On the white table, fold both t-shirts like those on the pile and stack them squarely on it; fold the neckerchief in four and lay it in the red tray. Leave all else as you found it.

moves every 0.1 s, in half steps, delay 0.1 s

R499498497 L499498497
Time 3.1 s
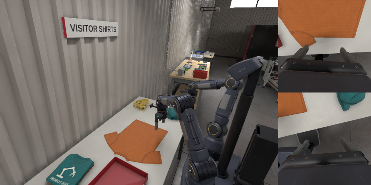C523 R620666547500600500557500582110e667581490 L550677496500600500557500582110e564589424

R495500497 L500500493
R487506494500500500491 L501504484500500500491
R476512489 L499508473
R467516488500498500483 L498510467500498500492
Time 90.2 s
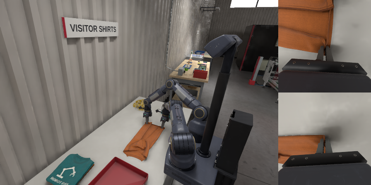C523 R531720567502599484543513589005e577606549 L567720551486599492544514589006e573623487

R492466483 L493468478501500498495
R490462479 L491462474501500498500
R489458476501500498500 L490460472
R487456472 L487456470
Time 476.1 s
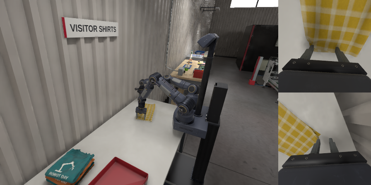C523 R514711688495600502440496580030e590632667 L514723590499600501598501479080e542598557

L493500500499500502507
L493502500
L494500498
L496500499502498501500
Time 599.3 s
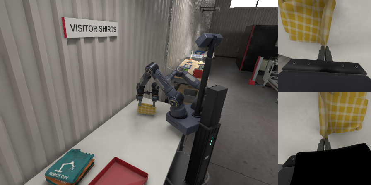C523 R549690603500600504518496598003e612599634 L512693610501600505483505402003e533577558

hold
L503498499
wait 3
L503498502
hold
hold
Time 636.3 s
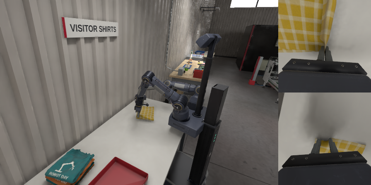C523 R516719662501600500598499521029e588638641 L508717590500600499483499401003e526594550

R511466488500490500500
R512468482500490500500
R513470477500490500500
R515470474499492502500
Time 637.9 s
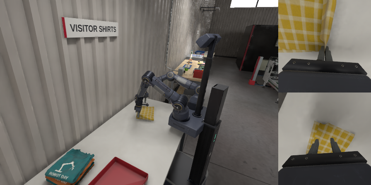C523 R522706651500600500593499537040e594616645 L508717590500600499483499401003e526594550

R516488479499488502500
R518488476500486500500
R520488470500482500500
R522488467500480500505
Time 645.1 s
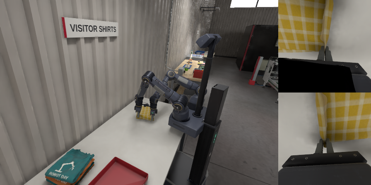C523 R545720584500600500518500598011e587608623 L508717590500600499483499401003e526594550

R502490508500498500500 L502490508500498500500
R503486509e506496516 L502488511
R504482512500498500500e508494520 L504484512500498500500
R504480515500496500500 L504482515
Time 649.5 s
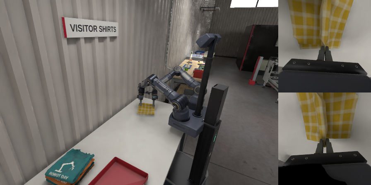C523 R551706635497598480511520597009e616606664 L514707637497598480489479403003e538610585

hold
hold
hold
R499498497 L499498497
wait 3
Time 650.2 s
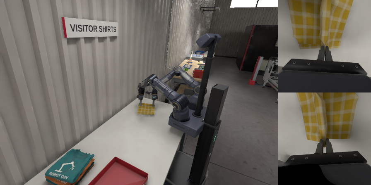C523 R550706635497598480511520597009e616606664 L513707637497598480489479403003e538610585

hold
R503500502501500498500 L502498501501500498500
R504500505504500498500 L502498504504500498500
R504502508508498498500 L503500509507500500500
R507502512510498499500 L504500512512498501500
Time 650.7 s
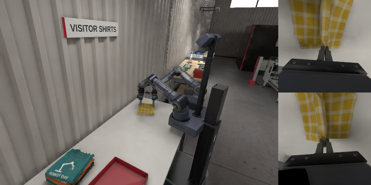C523 R551706636498598483511518598009e615605663 L513707638498598482489482402003e538610584

R507504514511500498500 L506500513513498499500
R506504513513500499500e493498493 L504500512513500499500
R504506512514500497500 L504502512513500499500
R506506513513500499500 L504504512513500499500
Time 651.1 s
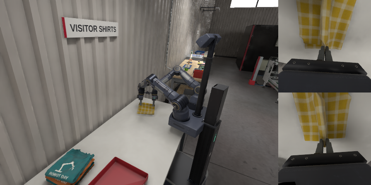C523 R552708639499600491511509599009e614604661 L514708641499600491490491401003e536609582

R506508513513500499500 L504504512513500499500
R505510511513500499500 L504506512513500499500
R505514511513500499500 L502510511513500499500
R505516511513500499500 L503512509513500499500
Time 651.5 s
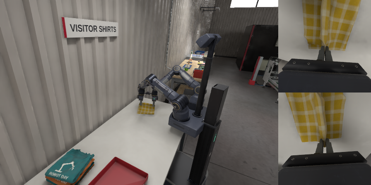C523 R552711643500600502511498599009e611603658 L515710644500600502489502401003e535609580

R505516511511500498500 L502512508513500499500
R503514509511500498500 L502512508511500498500
R502512508510500499500 L503510507508500498500
R502510504507500500500 L502508504507500500500
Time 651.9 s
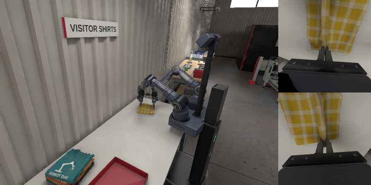C523 R552713644501600508511492599009e608603656 L515713646502600508490508401003e533610579

hold
R503500499 L501500498
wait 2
R502500501504500498500 L502498501504500501500
R502502504508500498500 L502498501507500500500
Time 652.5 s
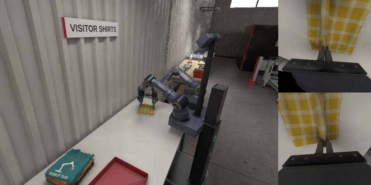C523 R553714645501599510511490599009e607603655 L515713646502599510489510401003e532610578

R502504504513500499500 L501500503510500499500
R502508504516500498500 L502504504516500498500
R502510504518500498500 L502506501518500498500
R503510502516500498500 L502506501517500499500
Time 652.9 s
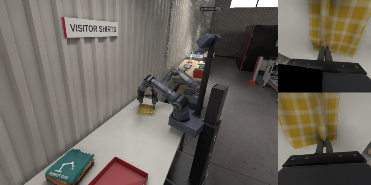C523 R553716646503598520511480597009e603602649 L515714647502598519490519402003e530609574

R503512499 L501510498
R503514499 L502514497502500501500
R503514499494500501500 L502520494494500501500
R502512497489500502500 L501520496490500501500
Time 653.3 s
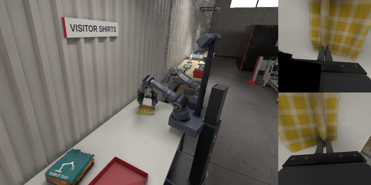C523 R553719646503597524510475596009e601604648 L515717647502597524489524404003e529611574

R502510497484500502500 L501516496484500502500
R502508497483500501500 L501510496483500503500
R502506497482500502500 L501508496482500502500
R502504497482500502500 L501512496482500502500
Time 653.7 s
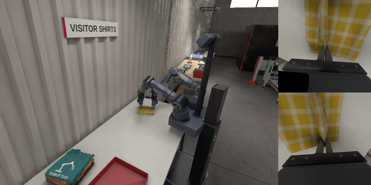C523 R553721646502599513511486599007e605607654 L515720646501599514489514402003e531613579

R504504498483500501500 L499512497482500502500
R503504499484500502500 L499508497483500503500
R504502498487500501500 L499502497486500503500
R502502497490500501500 L499500497491500503500
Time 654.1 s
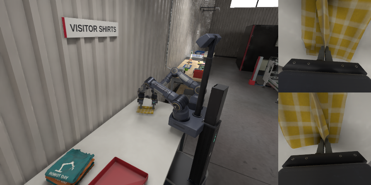C523 R553721645500600502511498599004e609610660 L515722646500600501489501401003e534617584

hold
hold
hold
R503502499504500501500 L499504497497500501500
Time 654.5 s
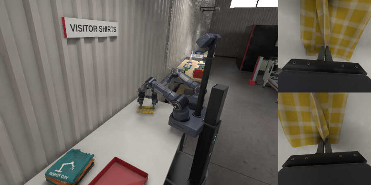C523 R552721645500600498511502599004e609610661 L515722646499600499489499401003e535618585

R503502499507500500500 L499506497496500499500
L499506497
hold
hold
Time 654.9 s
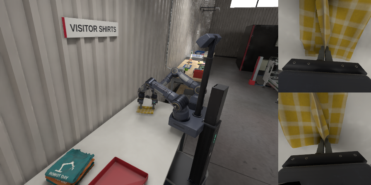C523 R552722645500600501511499599004e608610659 L515722646500600497489497401003e536619586

hold
hold
hold
R503504499
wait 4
L499504497
hold
hold
R504504501501500498509 L500504500500500500510
R505504503 L499504504
R504504508503500499515 L500504507503500499516
R503502509 L502504508
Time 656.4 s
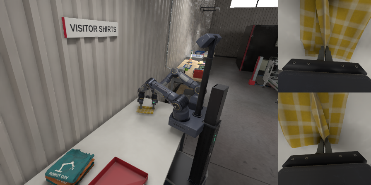C523 R553722646501600502511498599019e608610659 L515723647500600497489497401017e536620586

R501498506500500500506 L504502505502500501508
R503500507 L504500505502500501500
R503502507500500500506 L504500505502500501506
R501502506 L503502507
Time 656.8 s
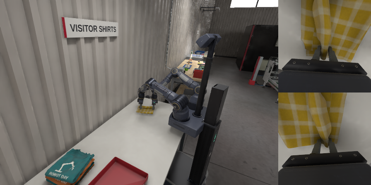C523 R553723648501600502511498599031e609610660 L515723648500600498489498401030e536620587

R501504506502500501506 L503502507500500500506
R503506507 L503504507
R503504507500500500505 L504504505501500498505
R503504507 L504504505
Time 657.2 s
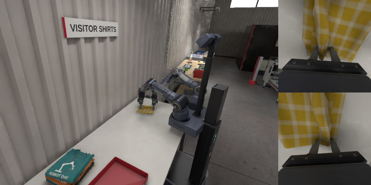C523 R553723649500600502511498599042e609611661 L515723650499600499489499401041e536622588

R502504504 L502504504
L503504502500500500500
hold
hold
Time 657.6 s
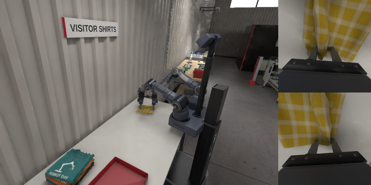C523 R553723650500600502511499599043e609611661 L515723650500600499489499401041e537622588

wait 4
L503504499503500499500
hold
hold
hold
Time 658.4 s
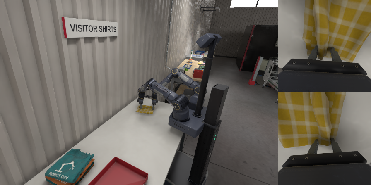C523 R553723650500600501511499599043e609611661 L515723651500600500489500401042e536622588

hold
hold
hold
L503502499
hold
hold
hold
L503504499
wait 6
L503504499503500499500
hold
hold
hold
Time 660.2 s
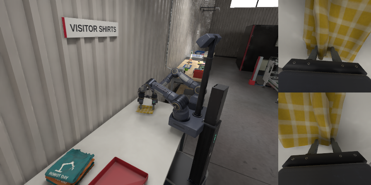C523 R553723650500600501511499599043e609611661 L515723651500600500489500401042e536622588

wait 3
L503504499501500498505
hold
L503504502501500498510
L504504505
L504504505500500500505
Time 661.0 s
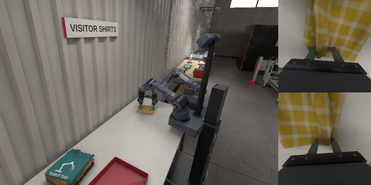C523 R553723650500600501511499599042e609611661 L516723651500600500490500401052e537622588

L504504505
L502504504502500501505
L503504507
L502504504501500498500
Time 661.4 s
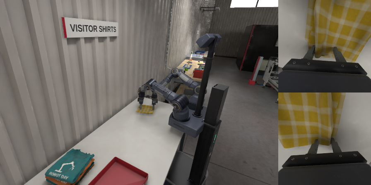C523 R553723650500600502511498599042e609611661 L516723653499600501490500401062e537623589

L503504502
hold
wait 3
L503502499500500500505
L502502501
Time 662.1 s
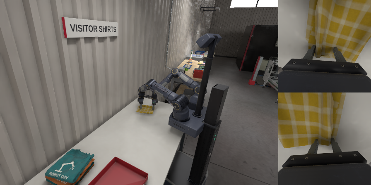C523 R553723650500600502511498599042e609611661 L516723653500600500490500401062e537623589

L502504504503500499509
L502502504
L502502504500500500500
hold
